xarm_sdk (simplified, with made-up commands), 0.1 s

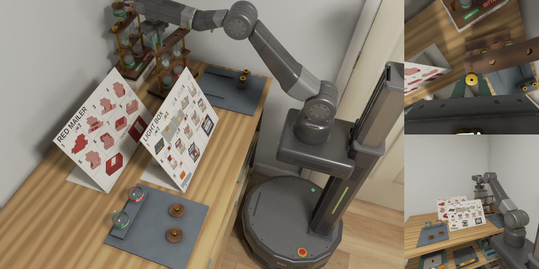R 764 -60 302, 0 -1 -100, -41 -91 0, 25. Base. Camera 162 1042 1165, 22 -61 -76, -94 -34 0
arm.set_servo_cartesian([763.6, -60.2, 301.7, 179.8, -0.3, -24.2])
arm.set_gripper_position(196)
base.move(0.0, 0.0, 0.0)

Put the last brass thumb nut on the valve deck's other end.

arm.set_servo_cartesian([767.6, -61.5, 297.8, 179.8, -0.3, -24.2])
arm.set_gripper_position(0)
